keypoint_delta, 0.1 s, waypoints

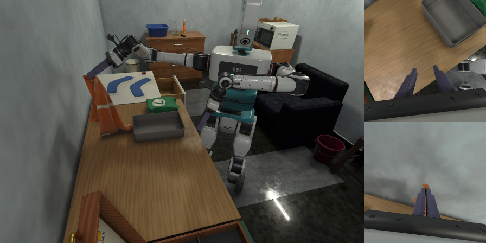R -439 396 930, -79 51 -33, -39 -1 92, 4. L 104 600 815, -35 94 1, 21 6 98, 50. Base. Camera 1592, 1 58 81, 100 -2 0

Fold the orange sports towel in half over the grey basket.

R516490464498499507502499499 L500500500500500500500501500 B500500500
